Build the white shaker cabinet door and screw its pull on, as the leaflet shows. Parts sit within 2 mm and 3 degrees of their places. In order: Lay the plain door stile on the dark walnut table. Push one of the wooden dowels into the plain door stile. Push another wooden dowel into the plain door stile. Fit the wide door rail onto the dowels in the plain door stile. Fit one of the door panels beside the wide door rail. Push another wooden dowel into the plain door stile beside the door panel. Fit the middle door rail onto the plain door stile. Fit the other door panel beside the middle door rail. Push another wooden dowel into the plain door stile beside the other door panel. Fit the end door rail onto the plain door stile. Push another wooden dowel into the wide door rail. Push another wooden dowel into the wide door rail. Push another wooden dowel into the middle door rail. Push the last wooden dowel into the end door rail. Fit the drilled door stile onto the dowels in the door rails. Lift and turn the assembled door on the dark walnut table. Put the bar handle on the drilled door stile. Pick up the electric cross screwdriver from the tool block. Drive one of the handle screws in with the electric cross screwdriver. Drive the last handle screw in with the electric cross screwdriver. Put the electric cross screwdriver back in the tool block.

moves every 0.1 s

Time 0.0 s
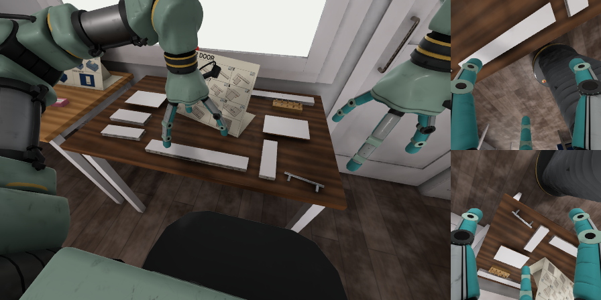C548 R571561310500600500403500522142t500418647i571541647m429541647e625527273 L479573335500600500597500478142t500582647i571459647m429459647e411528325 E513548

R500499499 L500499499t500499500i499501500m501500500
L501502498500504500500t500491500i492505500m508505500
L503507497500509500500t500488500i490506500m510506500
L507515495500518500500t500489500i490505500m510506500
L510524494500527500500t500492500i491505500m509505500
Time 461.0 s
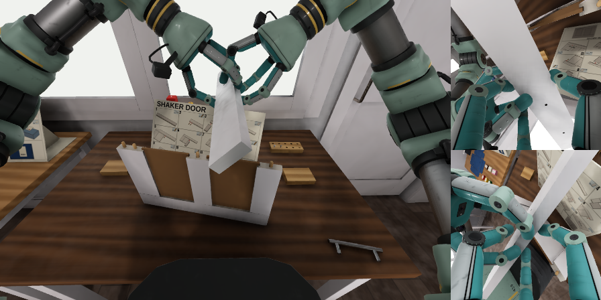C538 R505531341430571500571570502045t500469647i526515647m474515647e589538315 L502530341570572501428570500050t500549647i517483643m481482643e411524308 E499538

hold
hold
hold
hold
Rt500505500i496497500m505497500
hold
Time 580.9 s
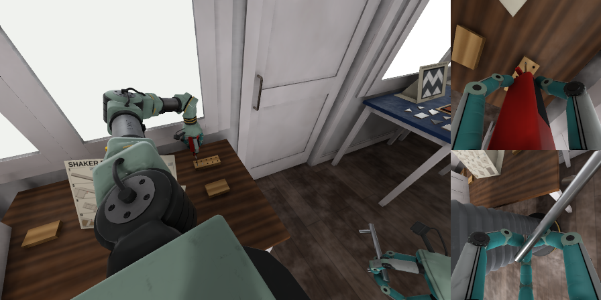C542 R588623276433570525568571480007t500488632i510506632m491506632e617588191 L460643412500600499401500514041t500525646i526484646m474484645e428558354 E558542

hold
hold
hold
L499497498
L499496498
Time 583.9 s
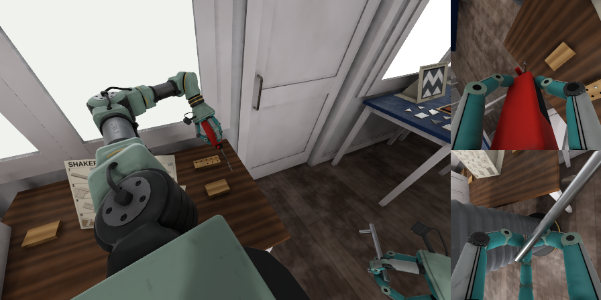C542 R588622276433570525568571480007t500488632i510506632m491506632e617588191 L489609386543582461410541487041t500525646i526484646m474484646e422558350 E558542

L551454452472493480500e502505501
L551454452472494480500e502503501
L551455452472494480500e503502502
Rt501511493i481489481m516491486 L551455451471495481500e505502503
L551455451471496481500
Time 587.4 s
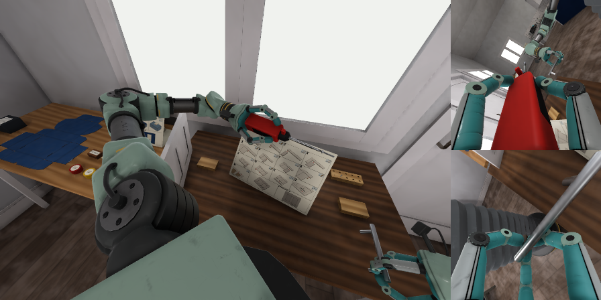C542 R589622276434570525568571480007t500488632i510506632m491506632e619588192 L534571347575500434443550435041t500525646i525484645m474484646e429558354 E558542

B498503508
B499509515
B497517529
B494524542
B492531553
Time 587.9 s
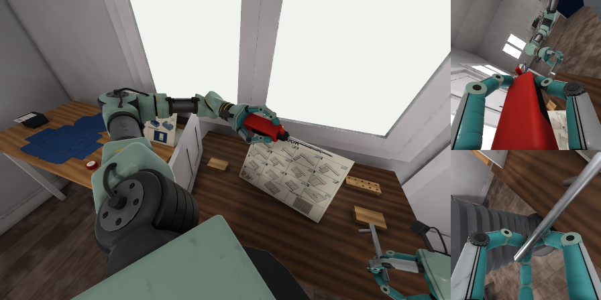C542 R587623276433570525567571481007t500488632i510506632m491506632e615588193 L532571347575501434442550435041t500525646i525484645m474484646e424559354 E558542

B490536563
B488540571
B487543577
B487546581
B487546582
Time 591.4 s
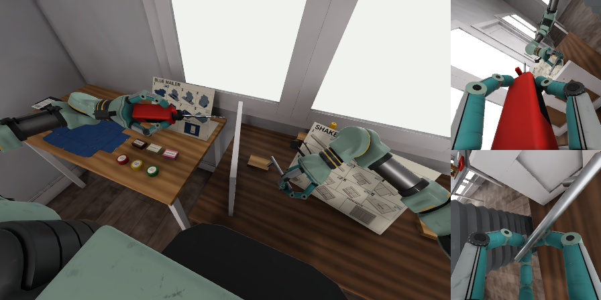C548 R541620320432570480566571525007t500488632i510506632m491506632e616586271 L455569343600500493494550414041t500525646i525484645m474484646e366556284 E521548

hold
hold
hold
hold
hold
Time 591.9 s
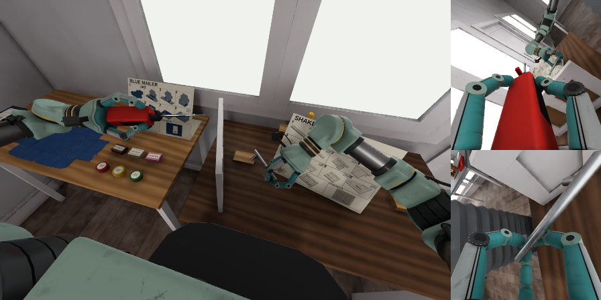C548 R534620323434570474564571530007t500488632i510506632m491506632e612586280 L446569340600500501500550413041t500525646i525484645m474484646e362556274 E516548

Li467509484m533508484
R499498499500501501500 L499498503
R495497501500503504500 L495500514
R489497504500506509500 L492512521t500489495i468509484
R483496508499510514500 L492533521
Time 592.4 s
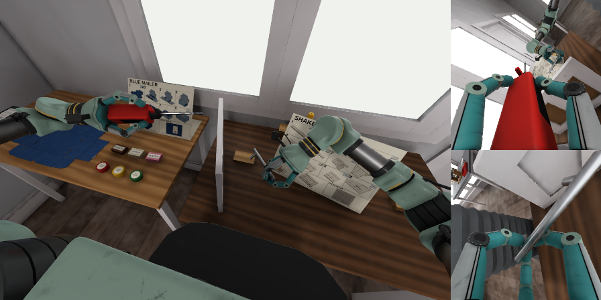C548 R532620324429567477561574528007t500488632i510506632m491506632e612588279 L444571344600500500500550413041t500525646i525484645m474484646e363555277 E516548

R478495511499512518500 L496554512
R475494513498514521500 L501570497
R473494513497514523500 L506578484
R472494512496513524500 L508580476
R472494512496513524500 L509574475e514519524
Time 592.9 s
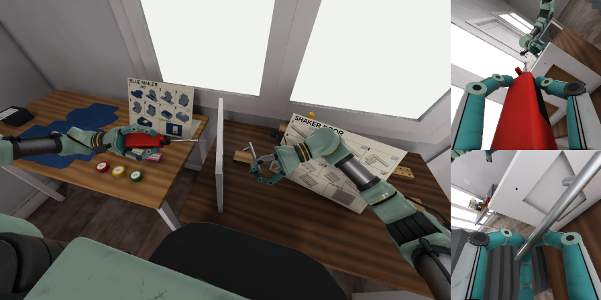C548 R521617330410543488541590515007t500488632i510506632m491506632e607600275 L445599342600500500500550413041t500525646i525484645m474484646e367555287 E516548

R471494513495512524500 L508562479e513521522
R472494514495511524500 L506545485e510520515
R471495513494509524500 L504525491
R474495512495508523500
R478496509496506519500 L501501497
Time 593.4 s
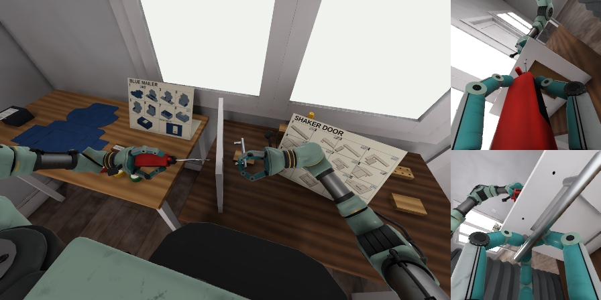C548 R510615336401512499512599504007t500488632i510506632m491506632e595614271 L447614338600500501501550413041t500525646i525484645m474484646e370561292 E516548

R485496506497505514500
R492497503
hold
hold
hold
hold
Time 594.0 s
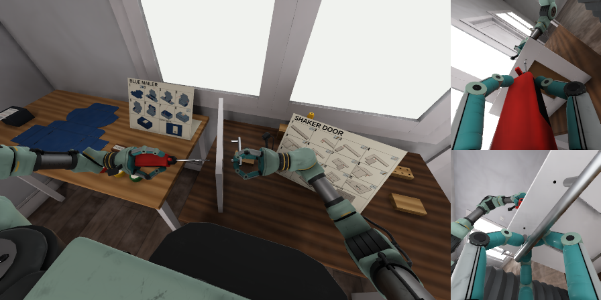C548 R507614338400503502503600501007t500488632i510506632m491506632e590618270 L447614338600500501500550413041t500525646i525484645m474484646e370562292 E516548

hold
hold
R500498497 L500498498
L500498497
hold
R501498498
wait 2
R497498499501499501500 L504498499
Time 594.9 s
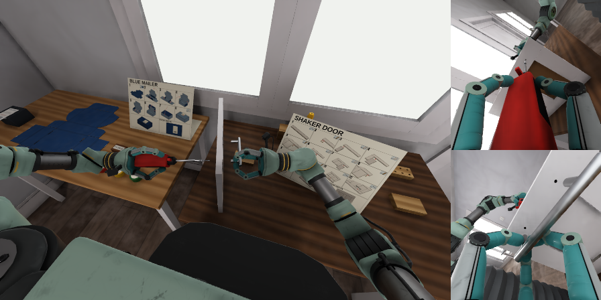C548 R506614337400503502503600501007t500488632i510506632m491506632e590618270 L446614337600500501500550413041t500525646i525484645m474484646e370561292 E516548

R493498499502499501500 L507498499
R489498499503498501500 L510498498
R488498499503499501500 L510498498500500501500
R488499499503499501500 L510498498
R488499499503499501500 L510497498
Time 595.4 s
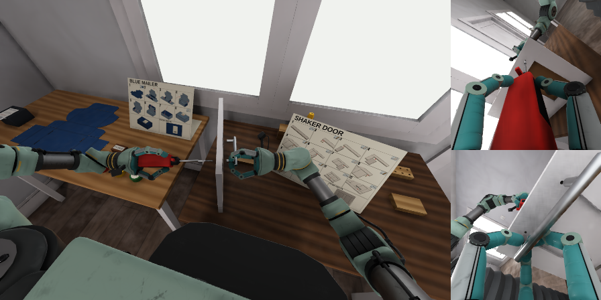C548 R502614338400501500501600504007t500488632i510506632m491506632e587619271 L450614337600501501500550413041t500525646i525484645m474484646e371562293 E516548

L508497498
hold
R499498499
hold
hold
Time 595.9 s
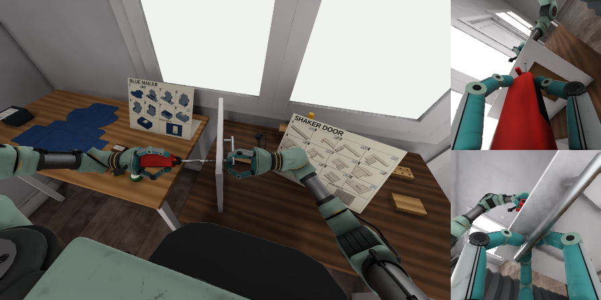C548 R500614338400501500501600505007t500488632i510506632m491506632e585619272 L451614337600501501500550413041t500525646i525484645m474484646e371562293 E516548

R499498498501500501500
R498498498t501512491 L502498499
R496498498 L503498499500500501500
R496498498 L504498499
L504498498
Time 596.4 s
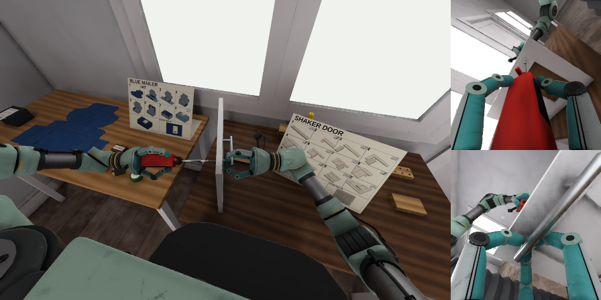C548 R499614338400500500500600506007t500488632i510506632m491506632e584619272 L452614337600501501500550413041t500525646i525484645m474484646e371562293 E516548

Lt500489496
L503498498
L503498499
L504498499
L505498499
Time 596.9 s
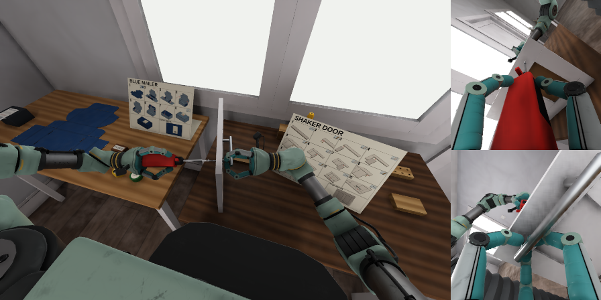C548 R499614338400500500500600506007t500488632i510506632m491506632e584619272 L453614338600502501500550413041t500525646i525484645m474484646e371562293 E516548

L505498498
L505498498
L504498498
hold
hold
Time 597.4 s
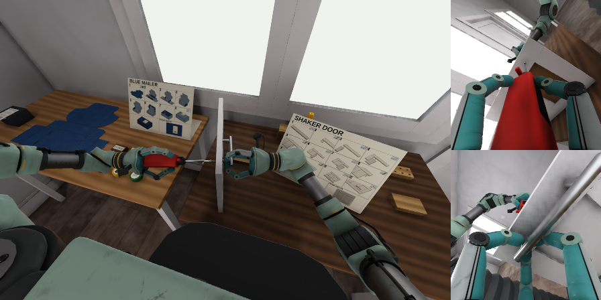C548 R499614338400500500500600506007t500488632i510506632m491506632e584619272 L454614337600502501500550413041t500525646i525484645m474484646e371562294 E516548

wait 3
L503498498
R500499499 L505497498
L507497498
L507497499
L507498499
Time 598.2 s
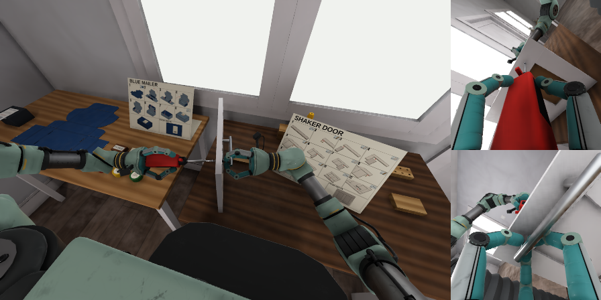C548 R499614338400500500500600506007t500488632i510506632m491506632e584619272 L456614337600501501500550413041t500525646i525484645m474484646e372562294 E516548

R501499498 L507498499
R500499498 L507498498
L506498498
R499498498 L505498498
R498498498 L506497498
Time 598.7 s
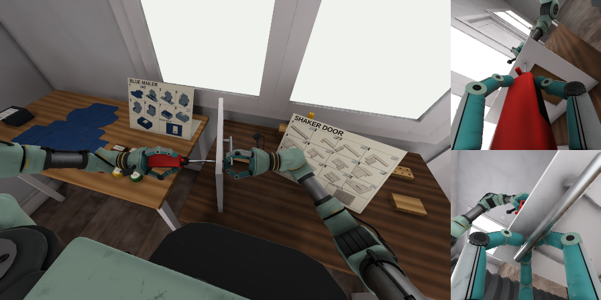C548 R499614338400500500500600506007t500488632i510506632m491506632e584619272 L457614337600502501500550413041t500525646i525484645m474484646e372562295 E516548

R496498498 L506497499
L507497499
Rt501512491i483488484
hold
L506497498501501500500
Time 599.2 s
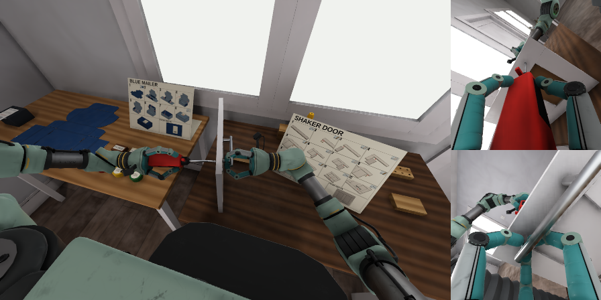C548 R499615338400500500500600506007t500488631i510506631m491506631e584619272 L458614338600502501500550413041t500525646i525484645m474484646e372562295 E516548

R495498498 L506497498
hold
Li469509485
hold
hold
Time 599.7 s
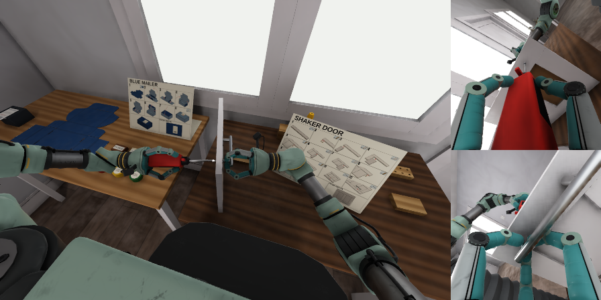C548 R499615338400500500500600506007t500487631i510506631m491506631e584619272 L458614338600502501500550413041t500525646i525484645m474484646e372562295 E516548

hold
hold
hold
L506497498
hold
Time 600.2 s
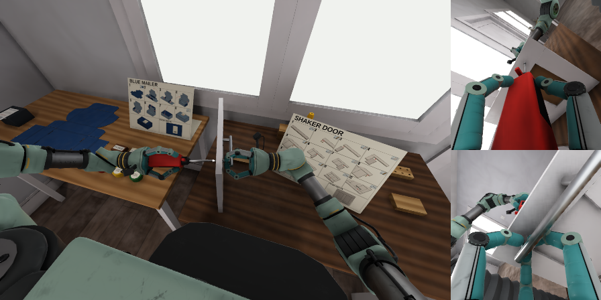C548 R499615338400500500500600506007t500487631i510506631m491506631e584619272 L458614338600502501500550413041t500525646i525484645m474484646e372562295 E516548

hold
L507497498
hold
hold
hold
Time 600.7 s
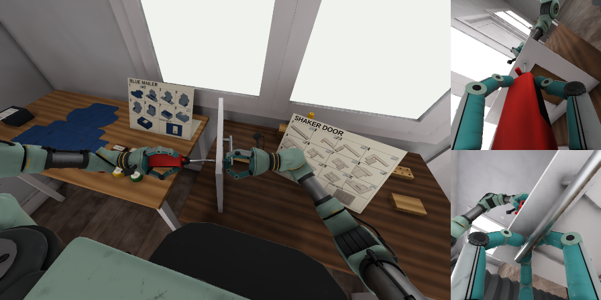C548 R499615338400500500500600506007t500487631i510506631m491506631e584619272 L458614338600502501500550413041t500525646i525484645m474484646e372562295 E516548

hold
hold
hold
hold
hold
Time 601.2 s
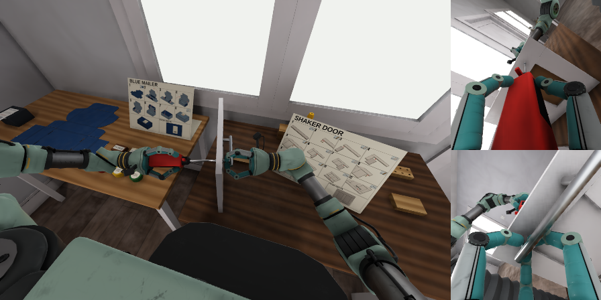C548 R499615338400500500500600506007t500487631i510506631m491506631e584619272 L458614338600502501500550413041t500525646i525484645m474484646e372562295 E516548

hold
hold
hold
hold
hold
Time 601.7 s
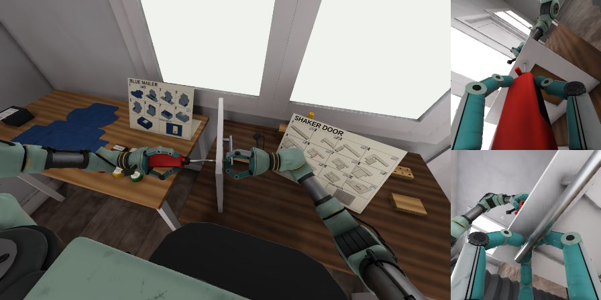C548 R499615338400500500500600506007t500487631i510506631m491506631e584619272 L458614338600502501500550413041t500525646i525484645m474484646e372562295 E516548

L507497498
Rt501512492i483489484
hold
hold
hold
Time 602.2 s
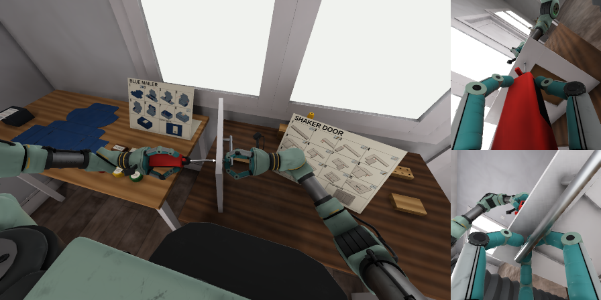C548 R499615338400500500500600506007t500488631i510506631m491506631e584619272 L459614338600502501500550413041t500525646i525484645m474484646e372562295 E516548

hold
hold
hold
hold
hold
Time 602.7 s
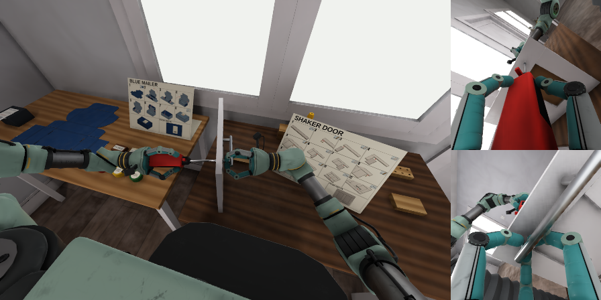C548 R499615338400500500500600506007t500488631i510506631m491506631e584619272 L459614338600502501500550413041t500525646i525484645m474484646e372562295 E516548

hold
hold
hold
L507497498
hold
